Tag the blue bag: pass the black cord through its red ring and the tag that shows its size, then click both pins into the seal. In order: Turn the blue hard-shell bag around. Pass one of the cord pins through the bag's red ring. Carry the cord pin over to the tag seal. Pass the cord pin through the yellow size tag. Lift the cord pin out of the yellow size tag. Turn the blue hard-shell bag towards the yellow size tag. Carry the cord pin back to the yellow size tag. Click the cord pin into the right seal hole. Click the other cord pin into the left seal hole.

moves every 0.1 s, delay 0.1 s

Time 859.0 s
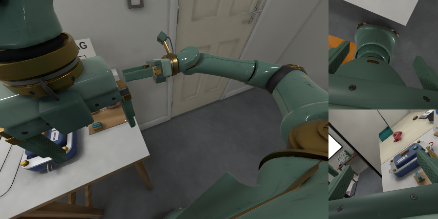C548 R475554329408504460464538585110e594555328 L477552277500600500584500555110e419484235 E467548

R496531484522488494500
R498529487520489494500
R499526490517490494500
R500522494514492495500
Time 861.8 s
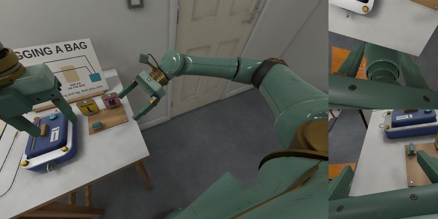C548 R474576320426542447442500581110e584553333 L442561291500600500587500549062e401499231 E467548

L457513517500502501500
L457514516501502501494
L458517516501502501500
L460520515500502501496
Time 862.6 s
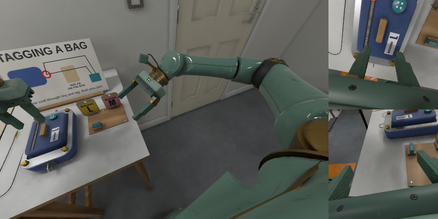C548 R474576320427542447442500581110e584553333 L407578304500600499590500544042e393517233 E467548

L491505504501501501500
L498500502501500501497
hold
L501500499500500500500
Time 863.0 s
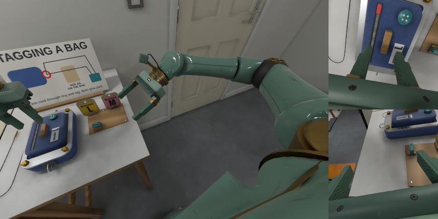C548 R474576320426542447442500581110e584553333 L403580306500600500590500543039e392521234 E467548

hold
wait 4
L501498500
hold
hold
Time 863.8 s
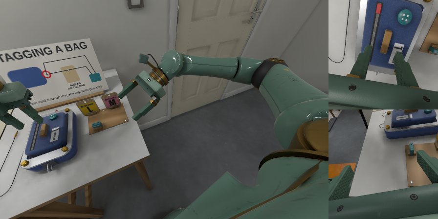C548 R474576320427542447442500581110e584553333 L403580306500600500590500543039e392520234 E467548

hold
E507499
E529495
E561490
E594485
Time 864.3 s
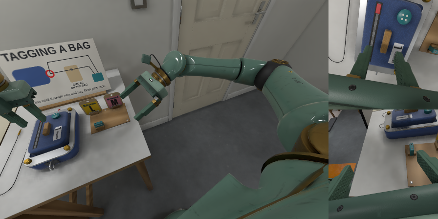C548 R477577321425542450445500583110e587554330 L406580310500600500592500540039e393520238 E469548

E619481
E633479
E632479
E618481
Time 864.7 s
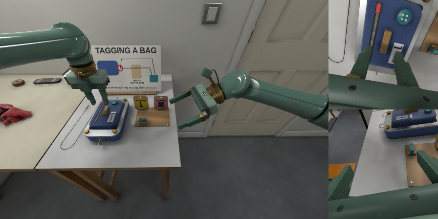C543 R521578323410542489488500599110e623555281 L452582345500600500600500494039e408522287 E496544

E592486
E557491
hold
hold
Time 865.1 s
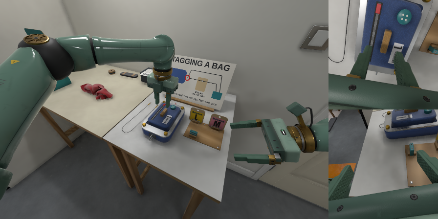C539 R560580307414542529532500595110e634557224 L507583356500600500588500452039e442523323 E521540

hold
hold
hold
hold
L502510499500500500496
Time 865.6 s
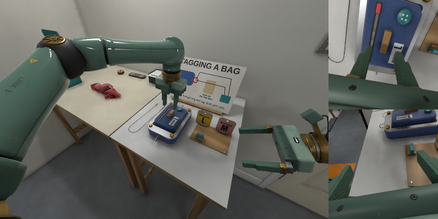C539 R562580305415542532535500594110e634557220 L512583355500600500586500449039e446524325 E523539

L504520500500500500495
L503521500
L501518499
L500510499
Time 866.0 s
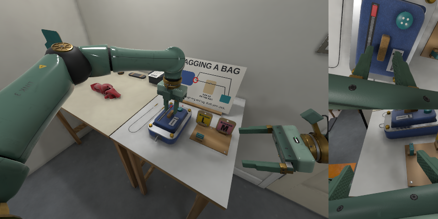C539 R562580305415542532535500593110e633557220 L513591355500600500586500449034e447527325 E523539

hold
L500499500
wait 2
L499501500
L499503500
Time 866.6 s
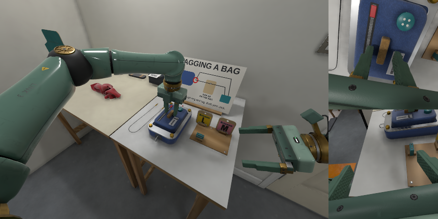C539 R562580305415542532535500593110e634557220 L513593355500600500586500449034e447529326 E523539

L500504499
L500504499
L500504499
L500504500
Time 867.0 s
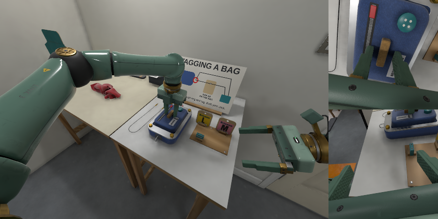C539 R562580305415542532535500593110e634557220 L513595355500600500586500449034e447530326 E523539

L500504500
L500504499
L500499499
hold
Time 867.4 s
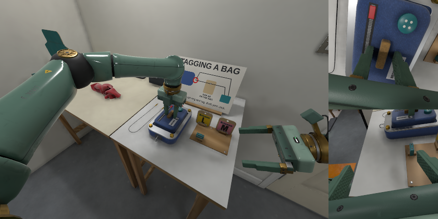C539 R562580305415542532535500594110e634557220 L513596355500600500586500449034e447531326 E523539

hold
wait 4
L499498500500500500466
hold
L500498499
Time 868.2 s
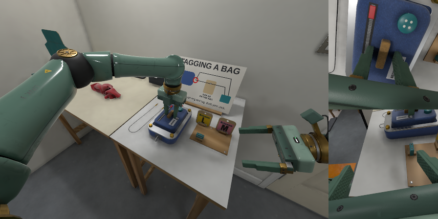C539 R562580305415542532535500594110e634557220 L513596356500600500586500449025e447531326 E523539

L500499499
hold
hold
L500496499
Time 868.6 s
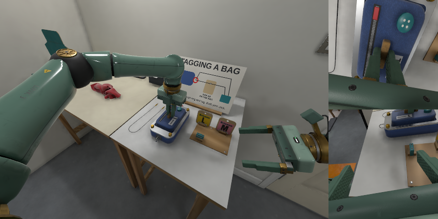C539 R562580305415542532535500594110e634557220 L513596355500600500586500449011e447531326 E523539

L499493500501501500500
L499489500501505500500
L497487499500510500500
L495488500500514500500
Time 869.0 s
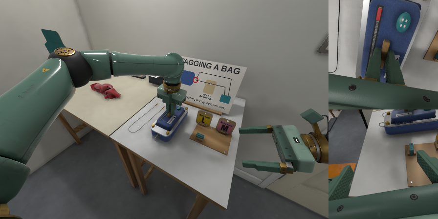C539 R562580305415542532535500594110e634557220 L513594355500600501584500446010e446530326 E523539

L493491501500517500500
L491495501500520500500
L490498501500522500500
L490498501500523500500
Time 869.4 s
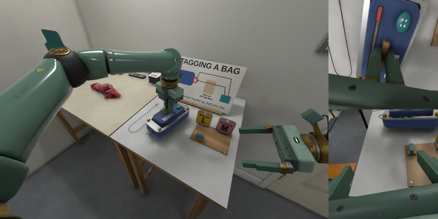C539 R562580305415542532535500593110e634557220 L510591356500600500567500425009e443530326 E523539

L491497502500525500500
L493497501500527501500
L495498500500528501500
L498498499500530500500
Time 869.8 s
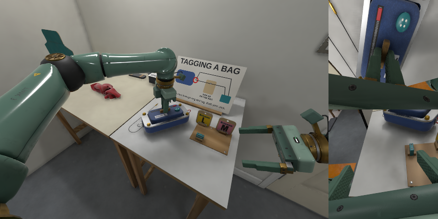C539 R562580305415542532535500593110e634557220 L506591357500600500532500405009e440533326 E523539

L500498498499531500500
L501497498499531500500
L502498499500532500500
L501498499500533500500
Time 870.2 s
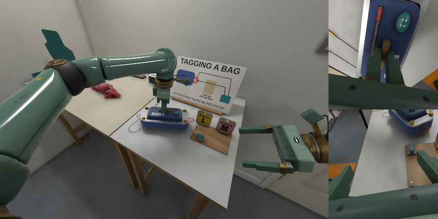C539 R562580305415542532535500593110e634557220 L506591357500600500484499401009e440537326 E523539

L501498498500533500500
L501497498500533500500
L501497498500533500500
L502497499500532500500
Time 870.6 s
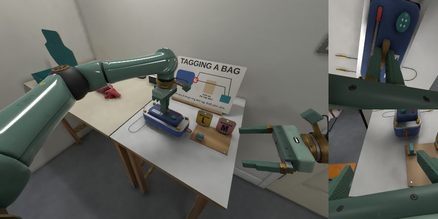C539 R562580305415542532535500593110e634557220 L506591357499600500437500423009e440541326 E523539

L502498499500532500500
L502498498500532500500
L502498497499531500500
L504497497499529500500
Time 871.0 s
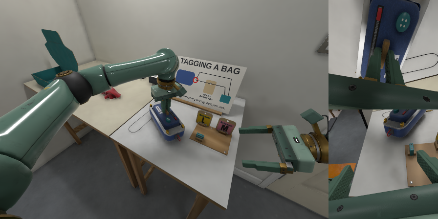C539 R562580305415542532535500593110e634557220 L507591356500600500407500463009e441544326 E523539

L507498497500528500500
L510498497500527500500
L510498496500525500500
L511497496500522500500
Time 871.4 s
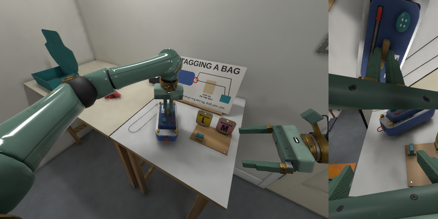C539 R562580305415542532535500593110e634557220 L510591356500600500400500508009e444548327 E523539

L510497496500521500500
L509498496500519500500
L507500497500516500500
L505502498500511500500
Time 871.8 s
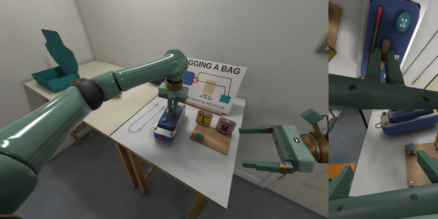C539 R562580305415542532535500593110e634557220 L515591354500600500409500540009e449550326 E523539

L502504499500507500500
L500505499500504500500
L499504499
L499502499
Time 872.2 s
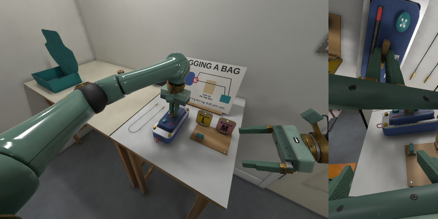C539 R562580305415542532535500593110e634557220 L516594354500600500415500552009e450553326 E523539

L500501499
hold
L500498499500500501500
hold
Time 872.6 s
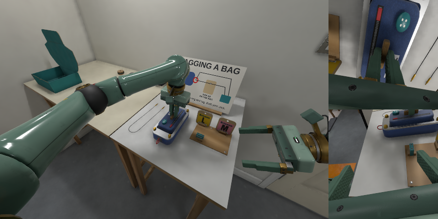C539 R562580305415542532535500593110e634557220 L516595354500600500415500552009e450554326 E523539

hold
L499499499
L499501499500500500523
hold
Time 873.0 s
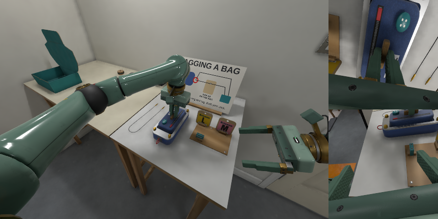C539 R562580305415542532535500593110e634557220 L516595354500600500415500552009e450553326 E523539

hold
hold
L500498500
L499489500
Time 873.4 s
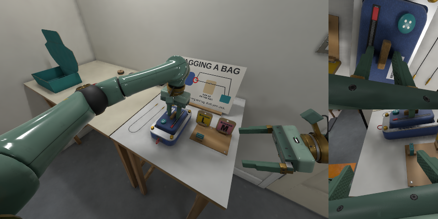C539 R562580305415542532535500594110e634557220 L516596354500600500415500552032e450554326 E523539

L499481501500498500500
L497484505500486500500
L495492509500472500497
L494497513501463500500
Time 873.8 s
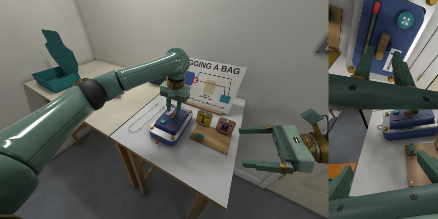C539 R562580305415542532535500594110e634557220 L515590356500600500408499538032e450549327 E523539

L493500514501459500500
L493501515501459499500
L493501515501459499500
L492501515501459500500
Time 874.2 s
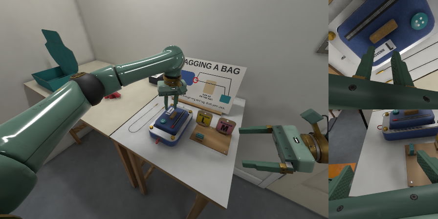C539 R562580305415542532535500593110e634557220 L512590362500600500403500477029e450545327 E523539

L493501515501459500497
L493500515501458500500
L493501514501458500500
L493501514501458499500
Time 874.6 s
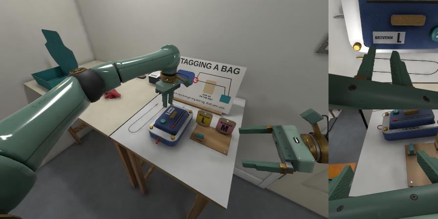C539 R562580305415542532535500593110e634557220 L509591369499600500437500423026e450542327 E523539

L493501515501458499500
L492501515501459500500
L493502514501460500497e507493500
L494503513501459499500e507494500
